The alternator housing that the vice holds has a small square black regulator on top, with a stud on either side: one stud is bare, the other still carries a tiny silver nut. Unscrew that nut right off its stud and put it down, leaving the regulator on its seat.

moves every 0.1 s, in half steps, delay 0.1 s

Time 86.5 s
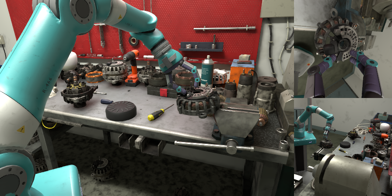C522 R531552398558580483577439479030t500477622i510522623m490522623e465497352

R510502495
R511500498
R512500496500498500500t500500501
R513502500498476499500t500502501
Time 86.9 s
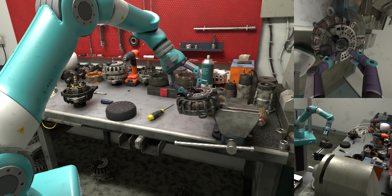C522 R533552397558580482577440479033t500474622i510522623m490522623e466497352

R509504503496446500500t500505500
R509506505493430502500t500509500
R508506507492428504500t500511499
R508506507492428504500t500514498
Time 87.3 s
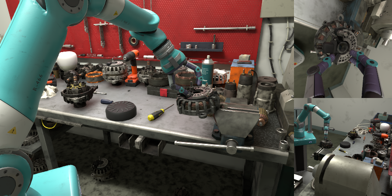C522 R532552399559581506579441518033t500475623i510522623m490522623e463491344

R507506509493426502500t500515496
R505506510494426500500t500516495
R505504510494426500500t500516494
R504504512494426500500t500515494
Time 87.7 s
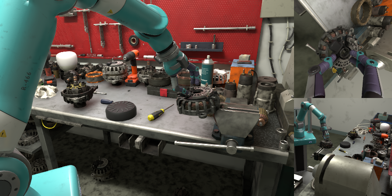C522 R531552400546583530560446559030t500478622i510522623m490522623e463487336

R504502512496426500500
R504502512496426500500t500513495
R500502513496426500500t500512496
R498502512496426500500t500512497
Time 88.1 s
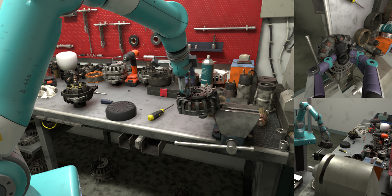C522 R530553401520587546515451586030t500478621i510522623m490522623e468489335

R498502512497426503500t500511498
R496502511497426503500t500511499
R495502509497428501500t500511499
R496504505497450501500t500512499
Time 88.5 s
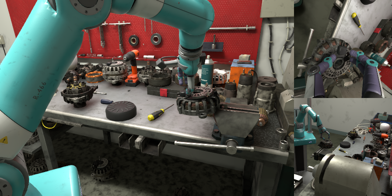C522 R528552401496589546475455586030t500477623i510522623m490522623e478495337

R500502504
R502500501503498499500t500510498
R503498497505510498500t500508497
R504494495507544498500t500506496
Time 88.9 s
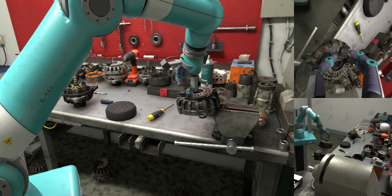C522 R529553400494589546471455584028t500480623i510522623m490522623e478495337

R503494492510582497500t500503495
R500496494510596495500t500498498
R499498497508594495500t500494501
R500500500508590496500t500494503
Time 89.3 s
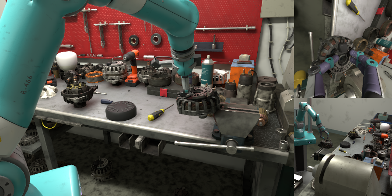C522 R530552399527586544526449582026t500481620i510522623m490522623e466487333

R500498500510586497500
R500498500510586497500
R499500502510592495500
R499500502510598495500
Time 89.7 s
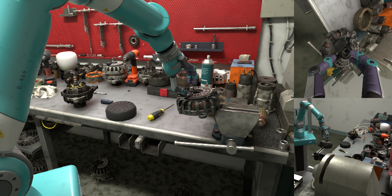C522 R530552399552582523568444546030t500477622i510522623m490522623e461486336

R502500501510604495500
R506502500509606493500
R504504500507576494500
R500502500503534497500
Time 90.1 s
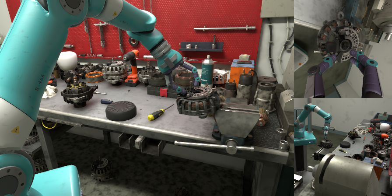C522 R531552398559580488579440489030t500477622i510522623m490522623e463494349

hold
R501500498
hold
hold
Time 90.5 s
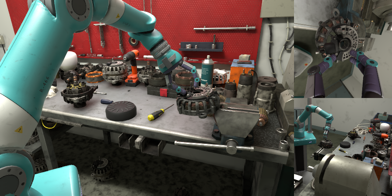C522 R531552398559579486578439486030t500477622i510522623m490522623e464495350

R503500497500504500500
R507500498502510501500
R511502500
R511500498
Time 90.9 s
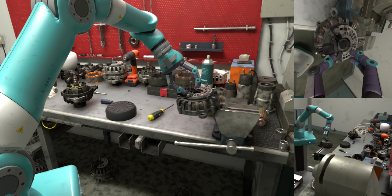C522 R532552398558580484578440482030t500477622i510522623m490522623e465496351

R510498495
R512500496498496499500
R511502500496470500500t500503500
R509504503493440502500t500506500
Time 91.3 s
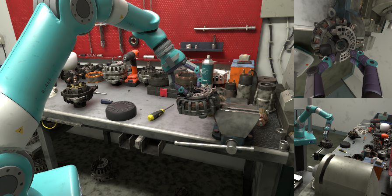C522 R533552398559580489579440490034t500474622i510522623m490522623e465495350

R506504507493426502500t500509500
R506506507493424502500t500512499
R506506507493424502500t500514498
R507506509493424502500t500515497
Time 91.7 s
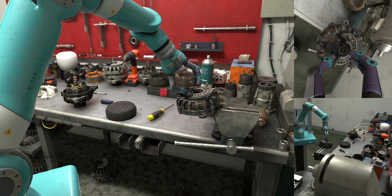C522 R532552400554582520571443542031t500476623i510522623m490522623e463489340

R507504511493422502500t500515496
R505504510493422502500t500515495
R504504512494422500500t500515494
R502504511494422500500t500514494
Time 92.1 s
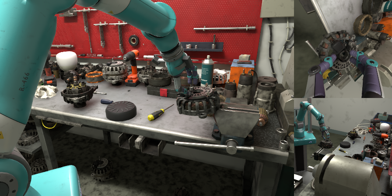C522 R531552401536585539543448574030t500477622i510522623m490522623e465487335

R502504511496424500500t500514494
R500502513496424500500t500513494
R498502512496422500500t500512496
R496502511495422502500t500512497
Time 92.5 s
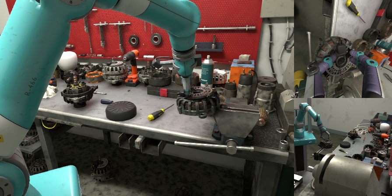C522 R529553401509588547497453588030t500477621i510522623m490522623e473491335

R495502509495422502500t500512498
R493502506497428503500t500513499
R496502505499454502500t500513500
R499502502
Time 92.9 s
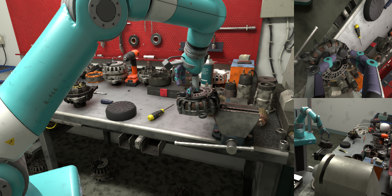C522 R528553400486589542458456579029t500478623i510522623m490522623e482499339

R500500500503502499500t500511499
R501498498503516499500t500508498
R501496496507552498500t500504496
R501494496510588497500t500499495
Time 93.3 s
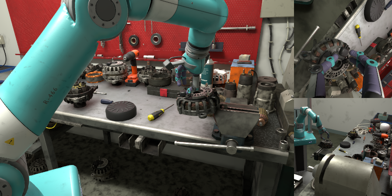C522 R529552400495589546472454585022t500485622i510522623m490522623e478495336

R500496494510602495500t500493499
R501498498510602495500t500493502
R501500498510596495500
R500500500510588495500t500497502
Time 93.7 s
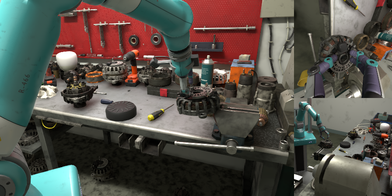C522 R530552399532585542534448578029t500478622i510522623m490522623e464486332

R499498502510586497500
R499498502510590497500
R502500501508592495500
R504500501508598495500
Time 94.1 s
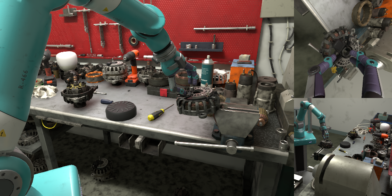C522 R530552399555582518572443539030t500477622i510522623m490522623e461487338

R506502502511604493500
R504504501508574495500
hold
R500500496500506500500
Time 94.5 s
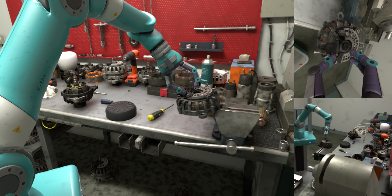C522 R531552399560580492579440495030t500477622i510522623m490522623e463493348

hold
R502500501
hold
hold
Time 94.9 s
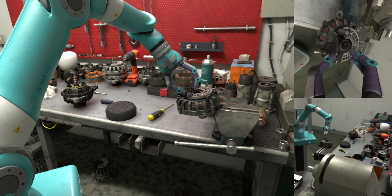C522 R531552398560580491580440495030t500477622i510522623m490522623e463493348

R502500501500498500500
R506500500500496500500
R509500499
R511500500
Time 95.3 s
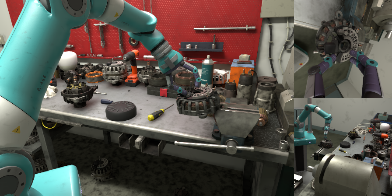C522 R532552398560580493580440496030t500477622i510522623m490522623e463493348

R511500500
R513502499500498500500
R512502502498478499500t500502499
R509504505496450500500t500505499
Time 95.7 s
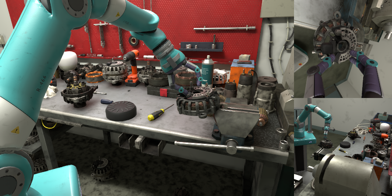C522 R533552398560580496580440502034t500474623i510522623m490522623e464493347

R508506507493436502500t500508498
R505506508493434502500t500511498
R505504508493434502500t500514498
R505504508493432502500t500516498
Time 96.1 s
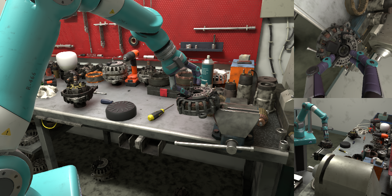C522 R532552400554582520571443542033t500475622i510522623m490522623e463488339

R503504510496432500500t500517497
R505504510496432500500t500518497
R504504512496434500500t500518496
R504504512496432500500t500517495
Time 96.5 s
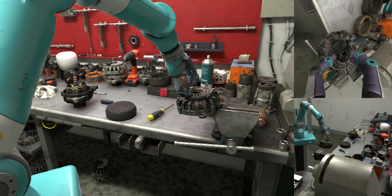C522 R531552401537584539543448573030t500477623i510522623m490522623e465487335

R502504511496432500500t500516494
R501504513496432500500t500515493
R499504515496432500500t500513493
R497504514496432500500t500512493
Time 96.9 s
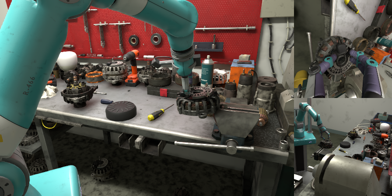C522 R529553401510588547498453588030t500477621i510522623m490522623e472490335

R496504511495432502500
R495502509497434503500t500512495
R496500505499456502500t500512497
R497500501502482501500t500512499
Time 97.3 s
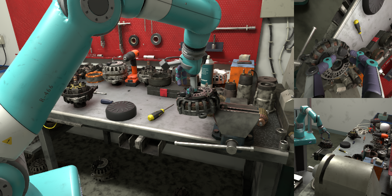C522 R528553401491589544467455583030t500478620i510522623m490522623e480497338

R499498497503498499500t500512501
R502496494503512499500t500510502
R502494494504546500500t500507502
R500496494508584496500t500499502
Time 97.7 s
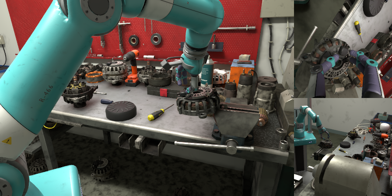C522 R529552400503588547485454587021t500487623i510522623m490522623e476493336

R498496495510596495500t500492500
R500498496510596495500t500492499
R503500499510592497500t500494499
R500500500510588497500t500496499
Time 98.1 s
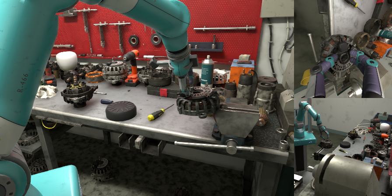C522 R530552399537584539543447573029t500478623i510522623m490522623e464486333

R499500502510586495500
R499498502510592495500
R501498503510600495500
R504500501511606493500
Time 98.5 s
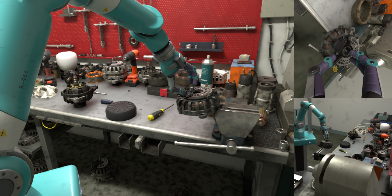C522 R530552399556581515575442533031t500477622i510522623m490522623e461487339

R506502500511608493500
R506504500508578495500
R509504499503534497500
R510500495
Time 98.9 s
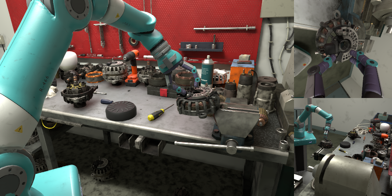C522 R531552398560579486578439486031t500477622i510522623m490522623e464495350

R510500497
R509500499
R511502498500498500500t500501500
R513502500497480501500t500503500
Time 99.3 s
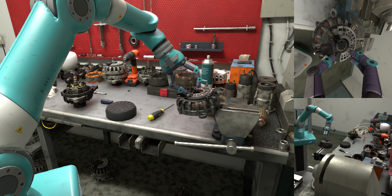C522 R533552398560579487578439486033t500474622i510522623m490522623e465495350

R511504504495452502500t500506500
R509504505493436502500t500509500
R506506507493432502500t500512499
R506506507493432502500t500515498
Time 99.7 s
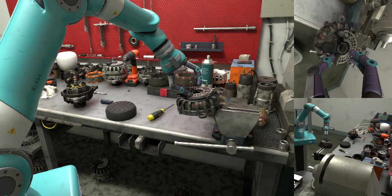C522 R532552399559581508578441522032t500475623i510522623m490522623e463490343

R507506509493432502500t500516497
R507504509493432502500t500516496
R507504511496432500500t500516495
R507504511496432500500t500515494
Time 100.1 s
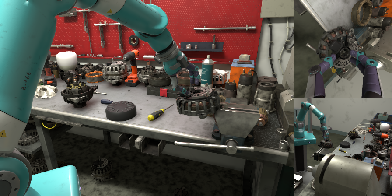C522 R531552400546583530559446559030t500477623i510522623m490522623e463487336

R507504511496430500500t500515493
R504502512496430500500t500513493
R502502511496432500500
R500502513496432500500t500513495
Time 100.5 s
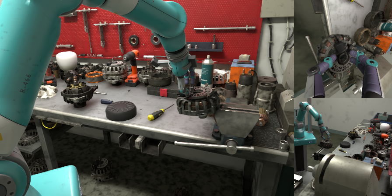C522 R530553401525586544524450583030t500477621i510522623m490522623e468488335

R498500512496432500500t500512497
R497500509497432501500t500513499
R495502509497432501500t500513500
R498502506497450501500t500514501
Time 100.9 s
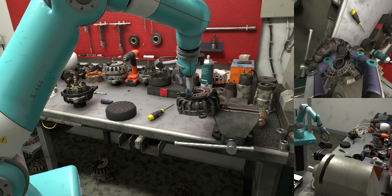C522 R529553401500589546481454587030t500477622i510522623m490522623e476493337

R499502504
R500502500503498499500t500512499
R501500498504508500500t500509496
R501496498507540498500t500505494
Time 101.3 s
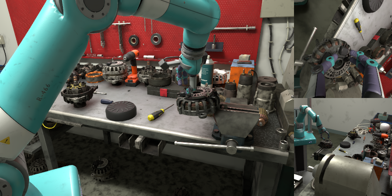C522 R529553400497589546476455586026t500481624i510522623m490522623e477494336

R501494496510582495500t500500493
R500496496510596495500t500494496
R500498496510592495500t500492502
R503500499510588495500
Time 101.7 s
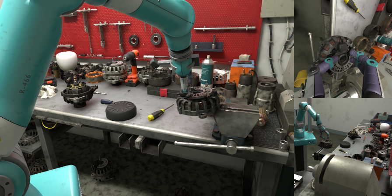C522 R530552399534585541536448578029t500479619i510522623m490522623e465486333

R500498500510584497500t500497504
R497498501510584497500
R500500500510592497500
R502500501510602495500
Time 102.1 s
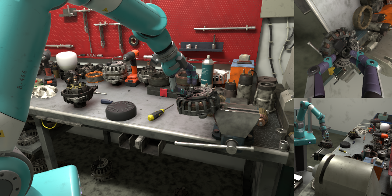C522 R530552399555582517574443536031t500477622i510522623m490522623e461487337

R504500501511608493500
R504502501511610493500
R503504499508586495500
R501504498503542497500
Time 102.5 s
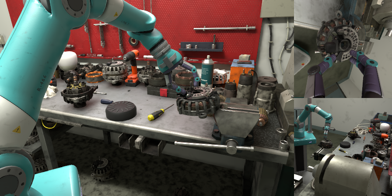C522 R530552398559579484577439481031t500477622i510522623m490522623e464496351

hold
hold
R500500500500500500500
R502500501
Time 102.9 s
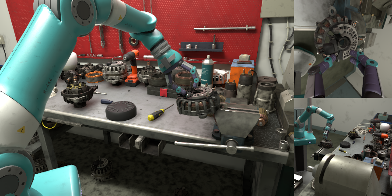C522 R530552398558579481576439477031t500477622i510522623m490522623e465497353

R507500498500496500500
R510502497
R510500497
R510500497
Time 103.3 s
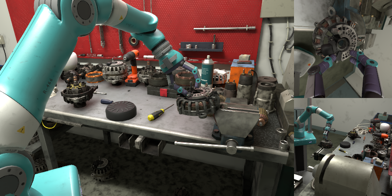C522 R532552398558579482576439479031t500477622i510522623m490522623e465497352

R512500496
R513502499498484499500
R512504502494454500500t500504499
R509504505493434502500t500507498
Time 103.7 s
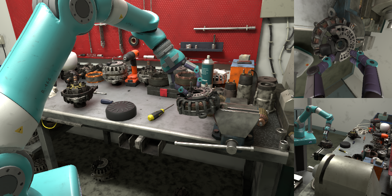C522 R533552398560579490579439492034t500474622i510522623m490522623e464494349

R508504507492430504500t500510498
R508504507491428501500t500512498
R505504508493426502500t500514498
R505504510493426502500t500516497
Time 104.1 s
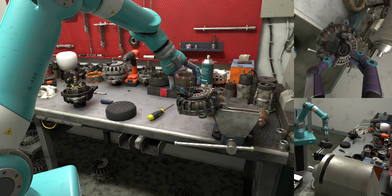C522 R532552400554582520571443542032t500476622i510522623m490522623e463489340

R505504510493426502500t500517497
R505504510493426502500t500517497
R505504510494426500500t500517496
R504504512494428500500
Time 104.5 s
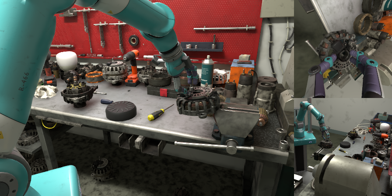C522 R531552400538585538544448573029t500478623i510522623m490522623e465487335

R503504514496426500500t500514495
R501504515496426500500t500513495
R499504515496426500500t500511494
R495504513495426502500t500511494
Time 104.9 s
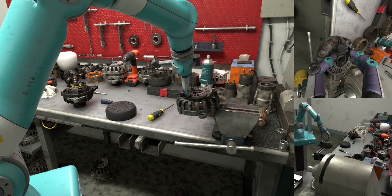C522 R529553401513587547501453588030t500477622i510522623m490522623e472490335

R494504511495426502500t500511494
R495502507497442501500t500511496
R499500504500472500500t500511497
R501498498502494501500t500511499
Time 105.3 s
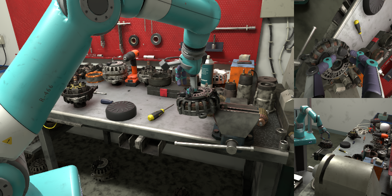C522 R528553401493589545468456584030t500478620i510522623m490522623e479496338

R500496494504506501500t500510501
R501496492504534500500t500504503
R503496491508574496500t500494503
R500494494510594495500t500491501
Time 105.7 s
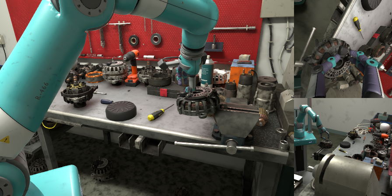C522 R529552400507588548492453588023t500485622i510522623m490522623e473491334

R500496496510594495500
R503500499508590495500
R502500501508588496500t500498500
R497500501510586497500
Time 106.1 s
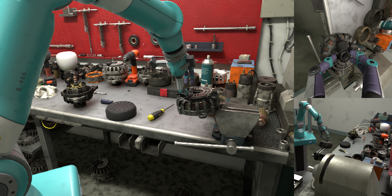C522 R530552399543584534552446567030t500478622i510522623m490522623e463486333

R497500501510590495500
R501498503511600493500
R504498501513608494500
R506502500513610494500
